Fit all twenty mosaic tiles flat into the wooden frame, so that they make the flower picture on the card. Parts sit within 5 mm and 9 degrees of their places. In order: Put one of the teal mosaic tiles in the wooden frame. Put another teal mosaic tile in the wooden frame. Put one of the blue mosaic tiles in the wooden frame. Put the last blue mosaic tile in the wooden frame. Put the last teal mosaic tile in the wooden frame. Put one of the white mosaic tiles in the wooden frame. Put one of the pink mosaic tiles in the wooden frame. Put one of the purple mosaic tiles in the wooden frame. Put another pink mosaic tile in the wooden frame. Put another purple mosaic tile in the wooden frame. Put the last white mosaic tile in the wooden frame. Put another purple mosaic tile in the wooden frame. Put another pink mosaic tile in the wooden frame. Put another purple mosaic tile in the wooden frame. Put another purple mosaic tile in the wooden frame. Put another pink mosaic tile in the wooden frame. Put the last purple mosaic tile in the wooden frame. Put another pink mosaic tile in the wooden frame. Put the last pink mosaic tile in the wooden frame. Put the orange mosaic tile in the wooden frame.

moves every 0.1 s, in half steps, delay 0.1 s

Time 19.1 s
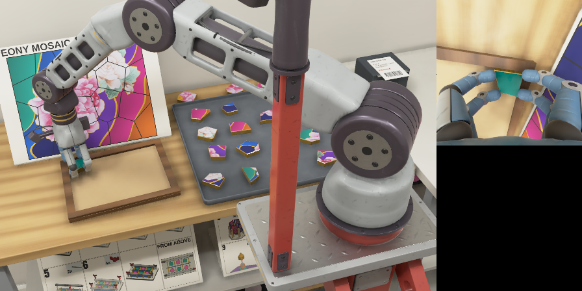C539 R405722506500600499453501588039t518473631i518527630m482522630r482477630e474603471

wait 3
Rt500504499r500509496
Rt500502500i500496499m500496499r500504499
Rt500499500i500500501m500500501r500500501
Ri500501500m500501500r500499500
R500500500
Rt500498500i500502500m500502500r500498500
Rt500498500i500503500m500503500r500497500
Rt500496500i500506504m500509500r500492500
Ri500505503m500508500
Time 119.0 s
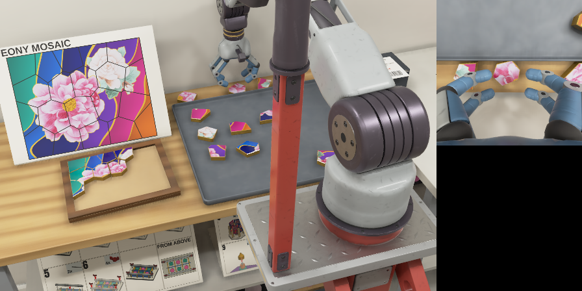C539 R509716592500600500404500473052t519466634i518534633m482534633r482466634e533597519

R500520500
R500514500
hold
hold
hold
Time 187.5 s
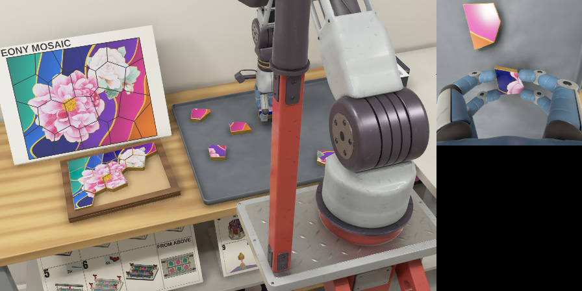C539 R530719553500600500489500599033t519473631i518522631m482526631r482477631e542573508

R448480461500498500500
R436486452
R431494447498498501500
R429498446498498501500
R427498447500496500500
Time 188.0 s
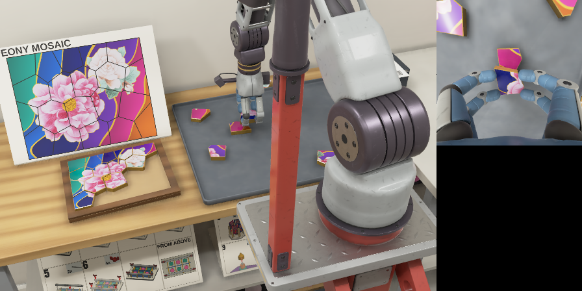C539 R515715541500600500488500599033t519473630i518522631m482526631r482477631e534568501

R426500445
R426502445
R428500444498498501500
R429500446
R428500444498496501500
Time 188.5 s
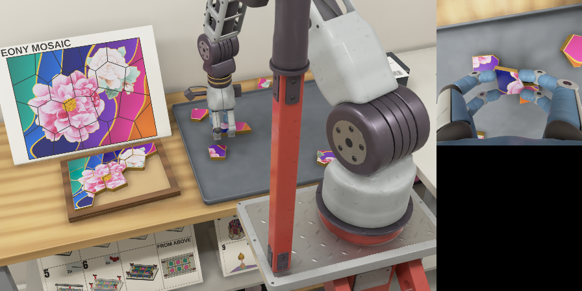C539 R496715527500600500486500599033t519473630i518522631m482526631r482477631e521567493

R426500445
R426500445
R427500447501498502500
R429500446
R429500446500498500500
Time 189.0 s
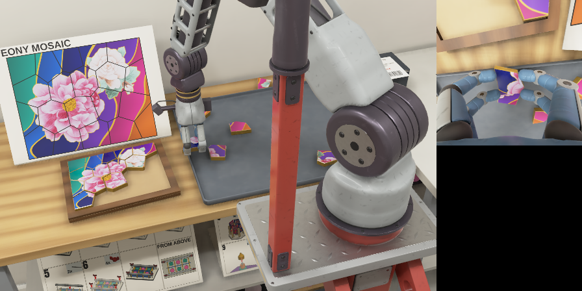C539 R477715513500600500484500599033t519473630i518522631m482526631r482477631e509567484

R426500445500498500500
R426500445498496501500
R428500444
R427500447
R426500445500498500500
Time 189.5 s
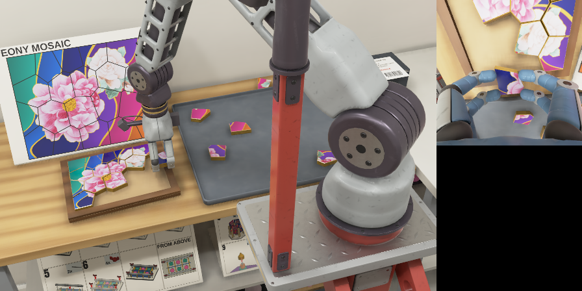C539 R459715499500600499482501598033t519473630i518522631m482526631r482477631e498569474

R427500447501496502500
R429502446
R429504446500498500500
R429506446500498500500
R431506447
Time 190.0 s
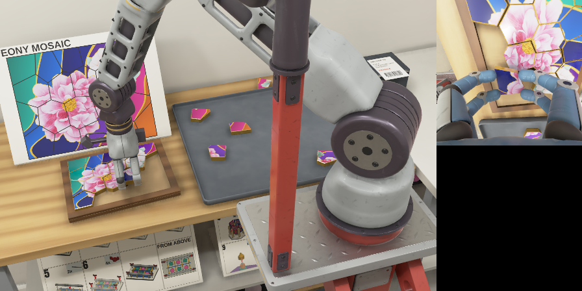C539 R440716485500600500479500598033t519473630i518522631m482526631r482477631e488572463

R442506456498498501500
R454506465
R472504480
R484502489501498502500
hold
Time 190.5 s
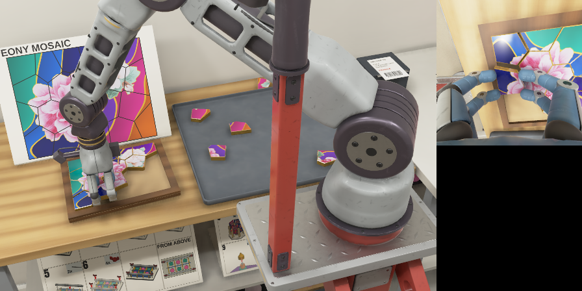C539 R428717476500600499478501598033t519473630i518522631m482526631r482477631e481577457

hold
hold
hold
R502502499498500496500
R501504497
R499508498
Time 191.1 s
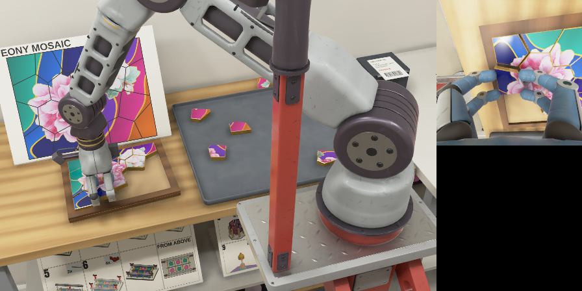C539 R428717476501600499478501597033t519473630i518522631m482526631r482477631e480578456

R500510500
R501510502
R501508502
R497506503
R497506503
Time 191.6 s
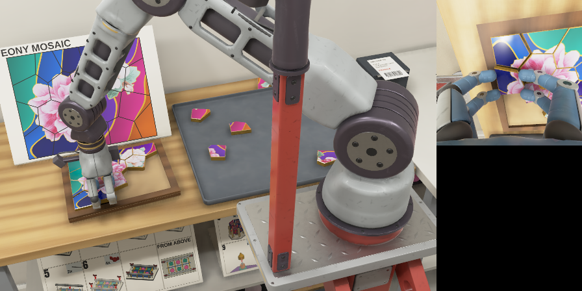C539 R428720476501600499478501597033t519473630i518522631m482526631r482477631e479579457

R499508503
hold
R498504501
hold
hold
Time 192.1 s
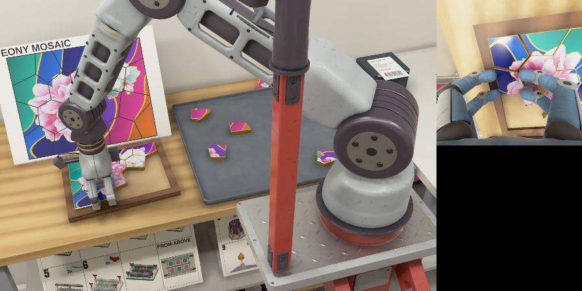C539 R427721476501600499478501597033t519473630i518522631m482526631r482477631e479581457

hold
Rt500502500i500497499m500496499r500503499
Rt500500501i500499500m500499500r500501500
Rt500499500i500501500m500501500r500499500
hold
Rt500498499i500502500m500502500r500498500
Ri500502500m500502500r500498500
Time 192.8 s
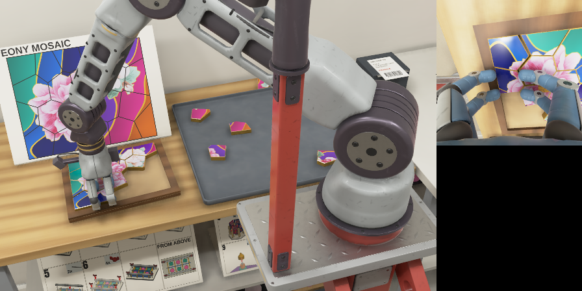C539 R427721476501600499478501597034t519473631i518522630m482526630r482476631e479581457

Rt500495500i500506500m500506501r500494500
Rt500495501i500509501m500508503r500492500
Rt500497501i500509501m500509504
R500500500i500506501
R502500499m500508504
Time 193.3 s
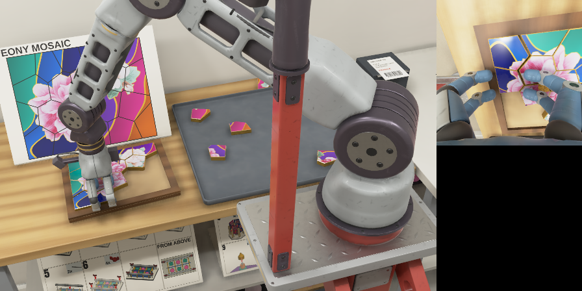C539 R427721476501600499478501597048t519467631i518531631m482532632r482468631e479581457

R502500499
R502498499m500506503
R503496501501500502500m500505503
R512492503
R527486506
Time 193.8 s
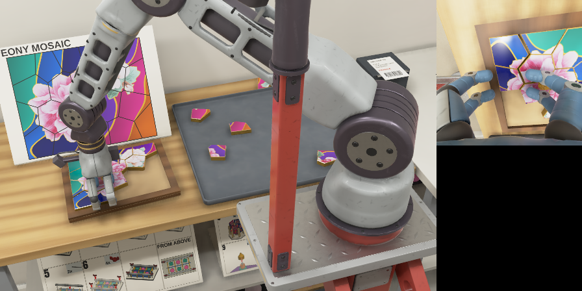C539 R428719476501600500477500597049t519467631i518533631m482538635r482467631e479580457

R554478514498504501500m500498498
R587476519500508500500m500495496
R616478526500508500500m500494495
R633482530500508500500m500496497
R641486533500510500500
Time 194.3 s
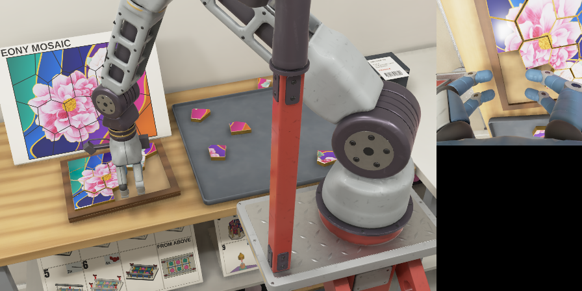C539 R448714481500600500482500598049t519467631i518533631m482534632r482467631e488570460

R642492532500512500500
R642498532499510498500
R642500532499510498500
R642500532501510497500
R644500531501510497500
